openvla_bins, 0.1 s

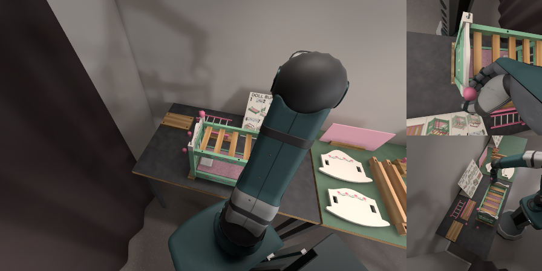R 340 -40 752, 50 25 82, -67 72 19, 33, tips 15 23 124, 21 71 125, 4 71 125. Base. Camera 895, 0 -64 -77

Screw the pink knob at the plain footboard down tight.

128 128 128 128 123 121 88 128 128 128 128 128 128 128 128 128 128 128 128
